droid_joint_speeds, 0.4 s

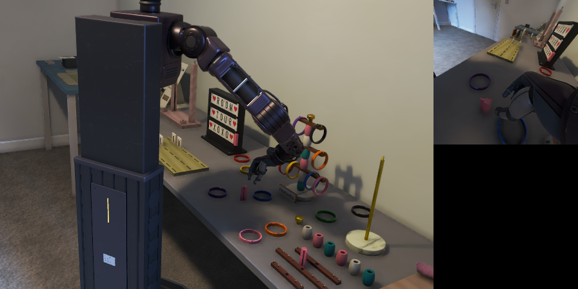R joints -6 55 -22 75 108 -63 -72, 276 -306 62, -35 25 -91, 58 81 0, 13, tips 13 21 104, 13 57 106, 5 37 62, -8 34 55, -18 32 50. Torso joints 784. Base. Camera -1134 -794 738, 85 39 -35, 44 -90 6

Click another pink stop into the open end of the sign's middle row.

[-0.04, -0.15, -0.04, -0.14, -0.07, 0.07, -0.17, 0.84, 0.000, 0.000, 0.000, 0.000, 0.000, 0.000, 0.000, 0.000, 0.000, 0.000, 0.000, 0.000, 0.000, 0.000, 0.000, 0.000, 0.000, 0.000, 0.000]
